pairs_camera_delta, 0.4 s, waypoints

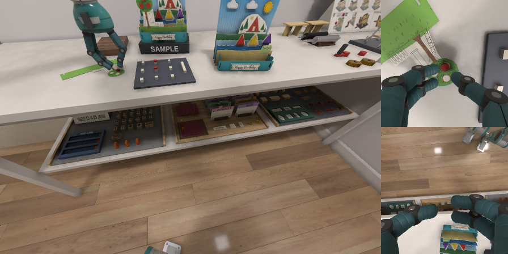R 307 -164 65, 0 64 77, -98 14 -11, 17, tips 0 -18 129, 12 16 131, -12 16 131. L -257 -214 425, 0 63 77, 100 -7 6, 17, tips 0 18 146, 12 -16 146, -12 -16 146. Base. Head 18 50. Camera 220, 0 -64 -77

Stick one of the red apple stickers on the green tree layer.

R: position x=+0 y=+0 z=+0 thumb thumb_x=+0 thumb_y=+1 thumb_z=+1 index index_x=+0 index_y=+0 index_z=+0 middle middle_x=+0 middle_y=+0 middle_z=+0 | L: position x=-17 y=-2 z=+7 grip=+1 thumb thumb_x=+0 thumb_y=-1 thumb_z=+0 index index_x=+0 index_y=+0 index_z=+0 middle middle_x=+0 middle_y=+1 middle_z=+0 | base forward=+0 left=+0 turn_left=+0.0
